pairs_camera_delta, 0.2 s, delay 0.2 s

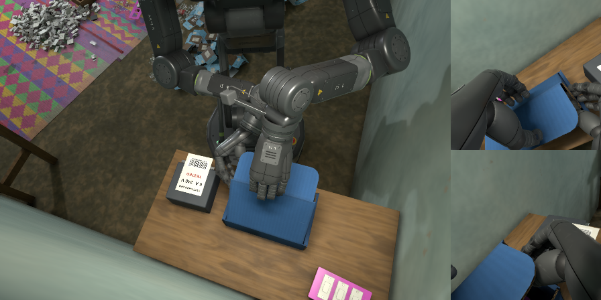R 20 81 766, 11 98 16, -99 10 11, 0, tips 16 38 124, 21 54 126, 4 52 125, -12 49 121, -28 48 110. L 85 53 680, 13 31 94, 28 -92 26, 54, tips 15 -12 125, 21 -81 125, 4 -81 125, -13 -82 121, -28 -83 109. Base. Camera 865, -13 -41 -90

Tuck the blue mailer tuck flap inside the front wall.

R: position x=+0 y=+2 z=+2 rotation rx=+0.3 ry=-0.2 rz=-0.3 thumb thumb_x=-1 thumb_y=+10 thumb_z=-3 index index_x=-1 index_y=-11 index_z=-4 middle middle_x=+0 middle_y=-1 middle_z=+0 ring ring_x=+0 ring_y=+0 ring_z=+0 little little_x=+0 little_y=+0 little_z=+0 | L: position x=-10 y=+3 z=+17 rotation rx=+0.9 ry=+3.2 rz=+1.3 grip=-1 thumb thumb_x=+0 thumb_y=+0 thumb_z=+0 index index_x=+0 index_y=+0 index_z=+0 middle middle_x=+0 middle_y=+0 middle_z=+0 little little_x=+0 little_y=-1 little_z=+0 | base forward=+0 left=+0 turn_left=+0.0
